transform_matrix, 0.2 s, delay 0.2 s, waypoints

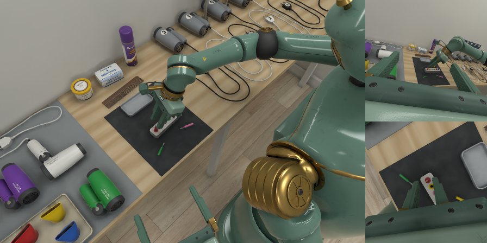R 484 221 72, 10 40 -91, 97 -25 0, 28. L 224 410 262, 95 -31 -7, -30 -95 11, 110. Camera 107 493 816, 37 -38 -85, -70 -72 2
right matrix: 0.234 0.967 0.100 0.484 0.881 -0.255 0.398 0.221 0.410 -0.005 -0.912 0.072; gripper: 0.028
left matrix: 0.102 -0.303 0.947 0.224 0.085 -0.946 -0.312 0.410 0.991 0.112 -0.071 0.262; gripper: 0.110

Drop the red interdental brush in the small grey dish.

right matrix: 0.236 0.967 0.095 0.487 0.896 -0.254 0.364 0.228 0.376 -0.001 -0.927 0.040
left matrix: 0.101 -0.304 0.947 0.224 0.085 -0.946 -0.313 0.410 0.991 0.112 -0.070 0.263
